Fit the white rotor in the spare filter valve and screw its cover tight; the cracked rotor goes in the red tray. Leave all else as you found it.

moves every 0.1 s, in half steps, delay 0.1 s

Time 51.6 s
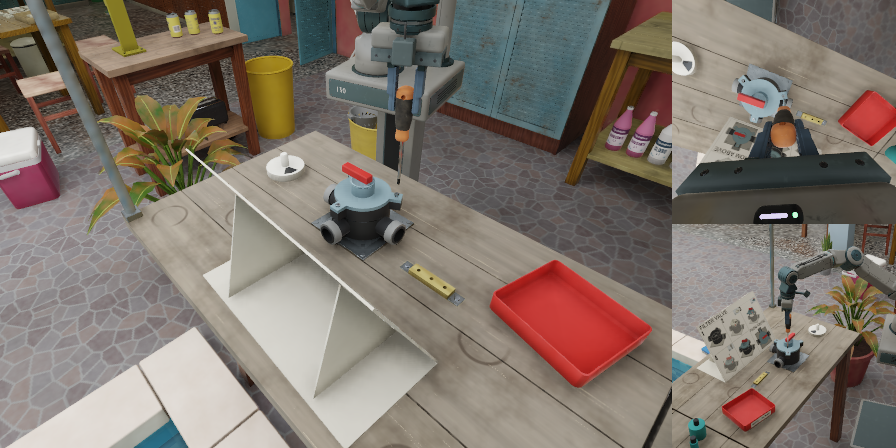C541 R526574414500600500590500457030e502517499

hold
hold
R498490501500528500500
R496480501500560500500
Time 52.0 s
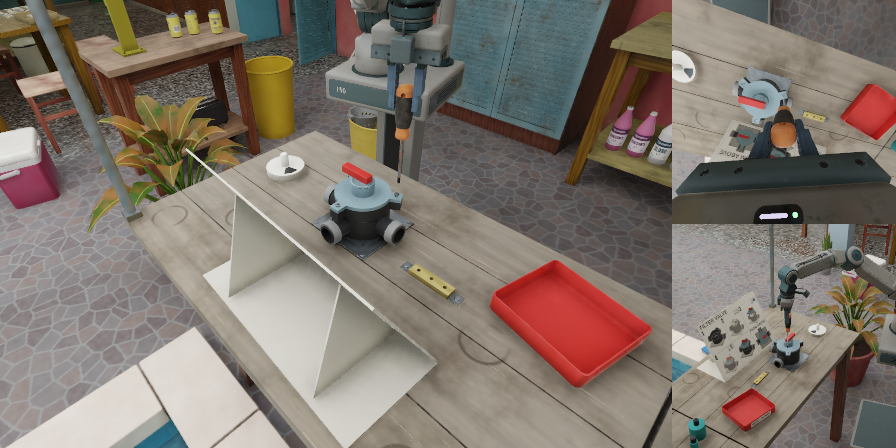C541 R526573414500600500587500450030e502516499

R494472500500588500500
R491472498500604500500
R486474496500614500500e515492502
R482480497501616502500
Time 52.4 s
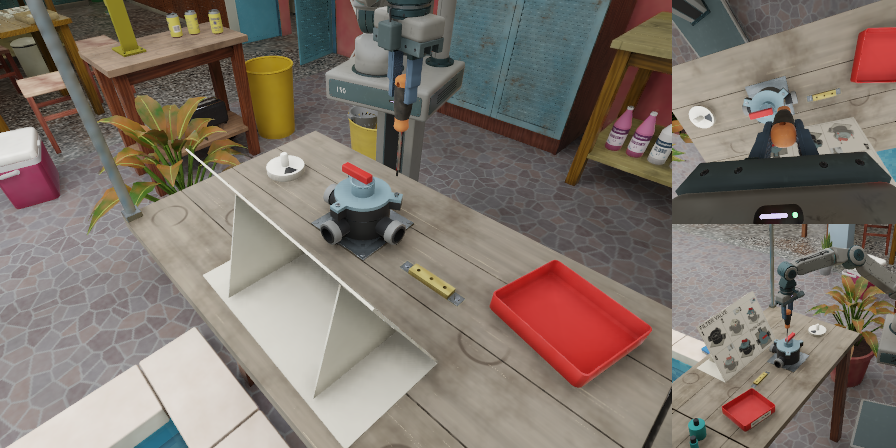C541 R525569414500600500544500410030e505514500

R474490495501616502500
R469496494500616500500
R467498495500616500500
R465498493500616500500
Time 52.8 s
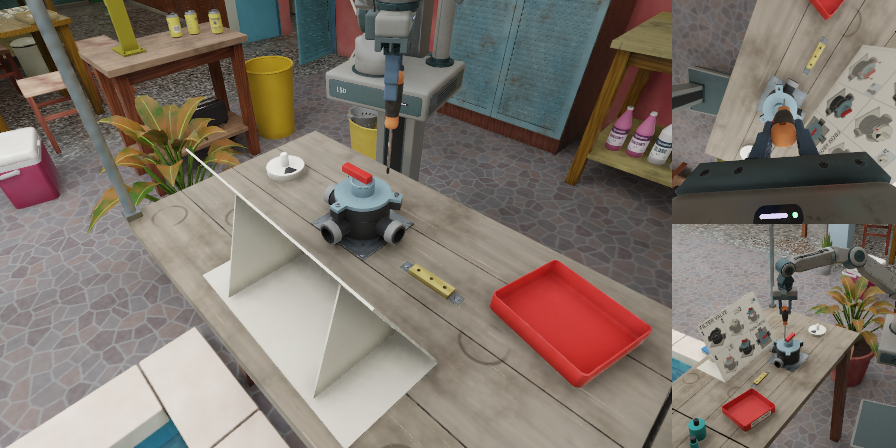C541 R520567413500600500465500406030e508513500

R467498493500616500500
R467500493500616500500
R465498495501616502500
R467500495501616502500e500508492
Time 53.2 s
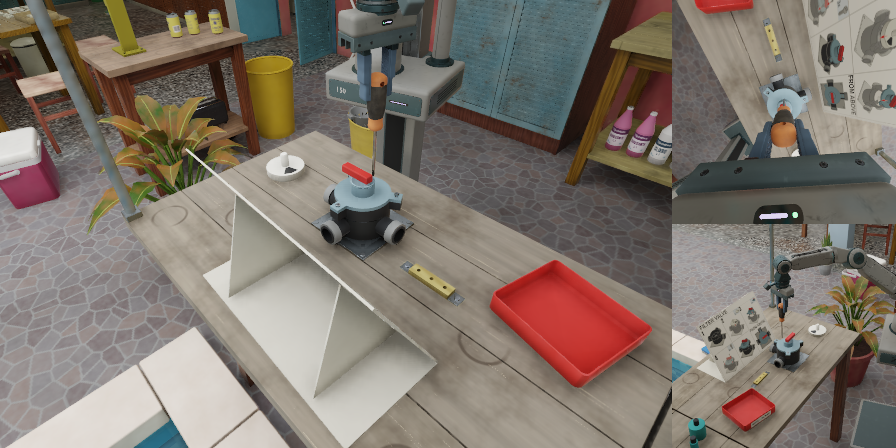C541 R512567411500600500404500472030e510514499

R469500492500616500500
R465500493500618500500
R465498493500618500500
R467498493500616500500
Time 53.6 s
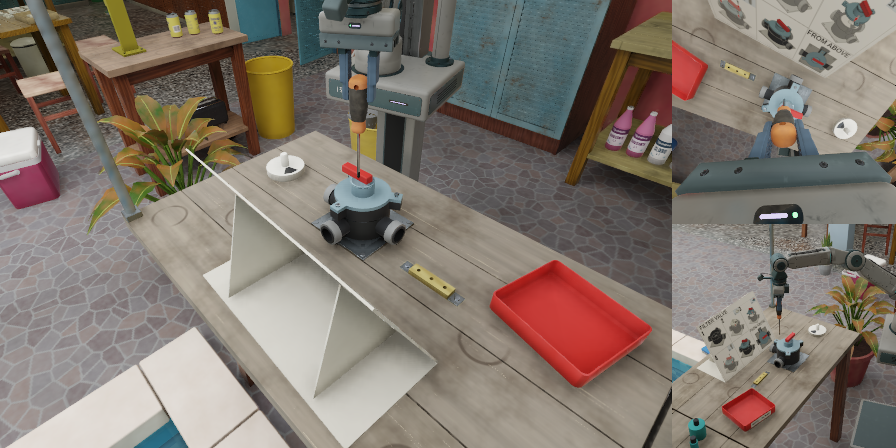C541 R505567410500600500414500551030e510516497

R469500492500616500500
R469502494501616502500
R476508496501616502500
R482516497499616502500
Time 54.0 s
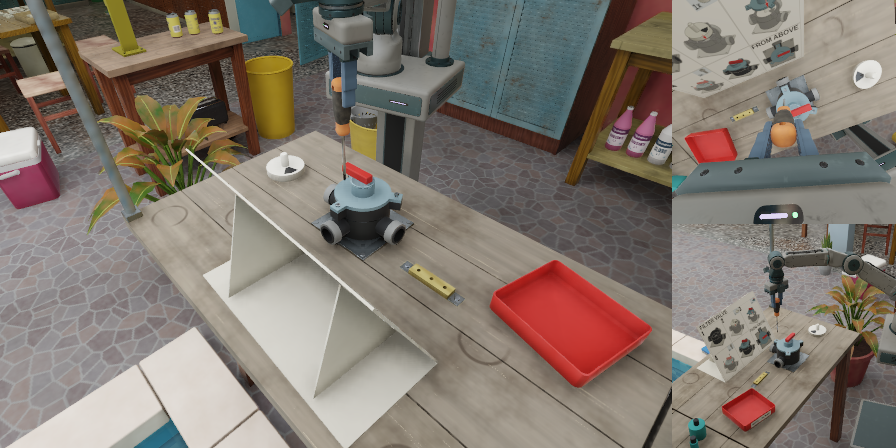C541 R500567408500600500469500595030e510518495

R489526497498616501500
R494528500500612500500
R496526499500598500500
R496520501500576500500
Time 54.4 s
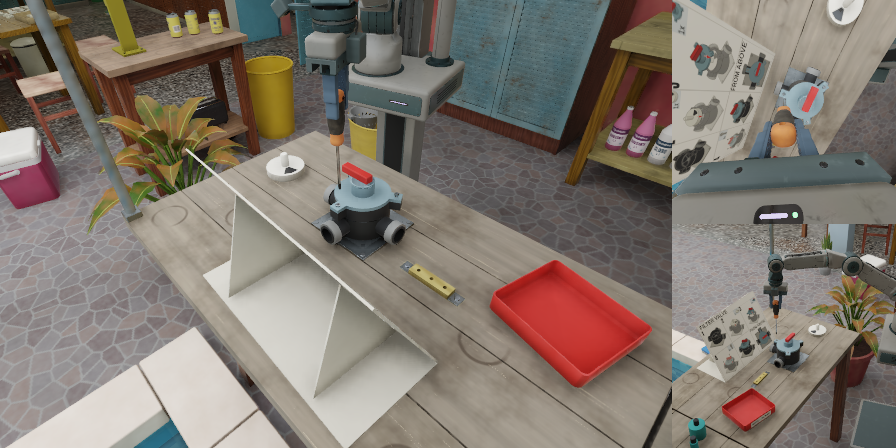C541 R497573408500600500553500585030e512519494

R498510501500546500500
R499502502500520500500
R500500500
hold
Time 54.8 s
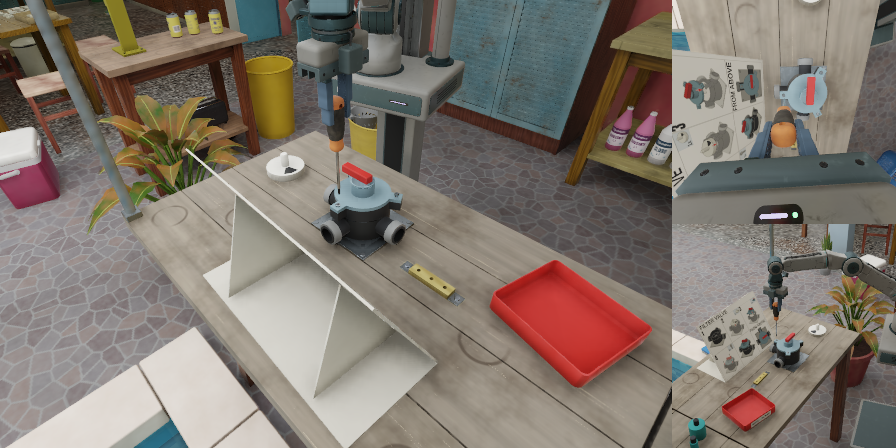C541 R497575408500600500570500572030e512518495

hold
hold
R498512501500480500500e490502501
R496524501500464500500e486504502
R496528501500462500500
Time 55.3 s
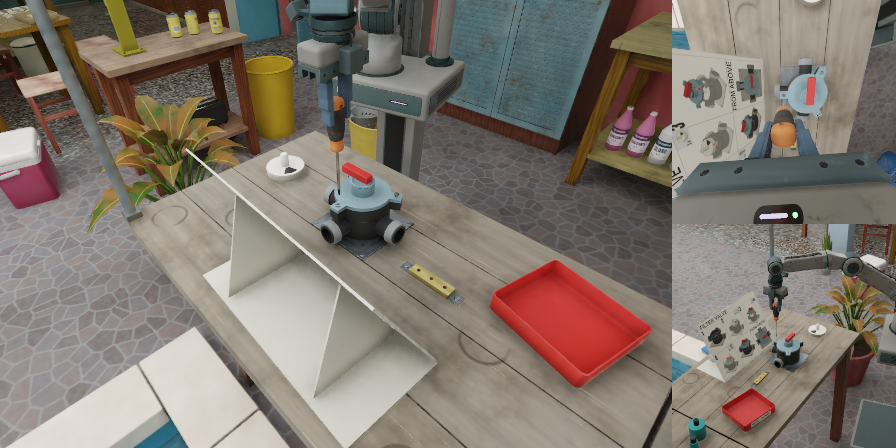C541 R497576408500600500563500578030e511519495

R499520502500472500500
R501516502500472500500
R501516502500462500500
R501512502500438500500
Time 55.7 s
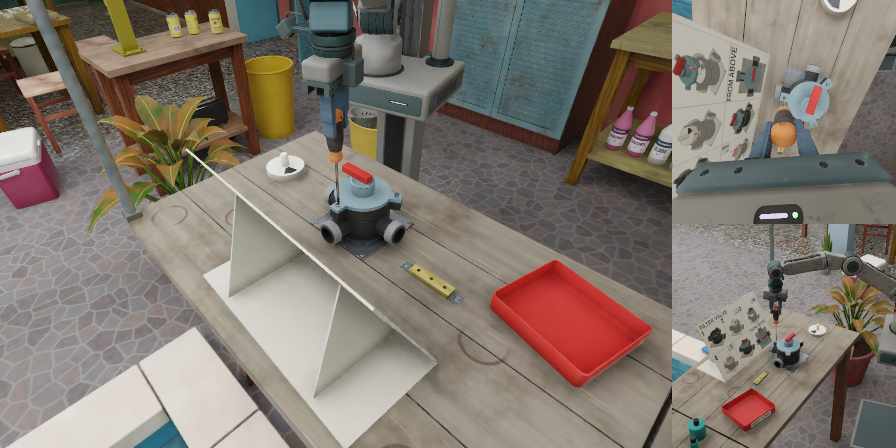C541 R497581408500600500544500590030e510519495

R502506499499414498500
R502504499499392498500
R500504500499380498500
R501504502499374498500
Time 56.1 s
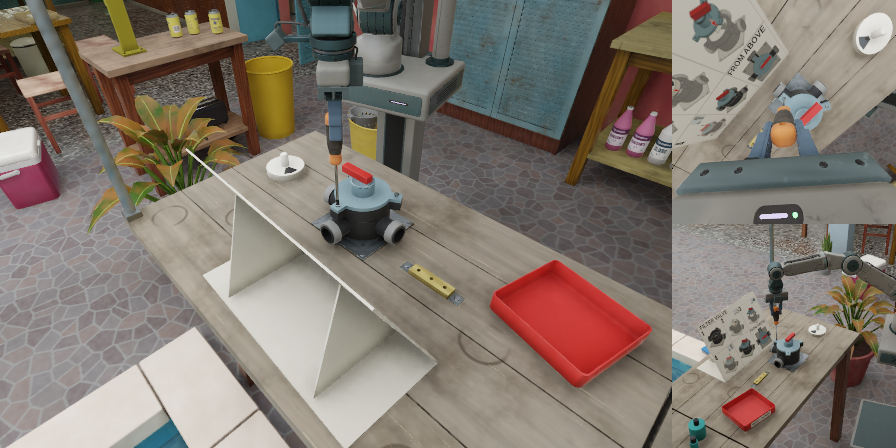C541 R497582408500600500492500600030e508519495

R500504500499372498500
R500504500499372498500
R500502500499372498500e476508503
R500502500499372498500
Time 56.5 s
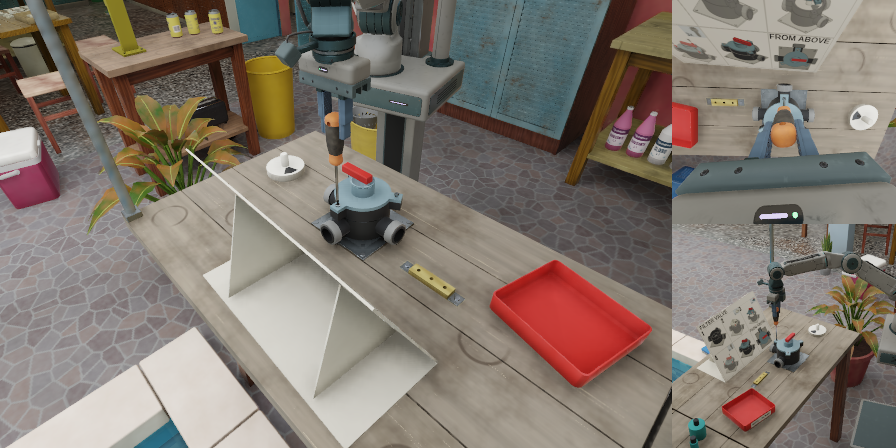C541 R497582408500600500412500547030e504520496

R500500500499372498500
R500500500499374498500
R500500500498374499500
R500500500499372498500
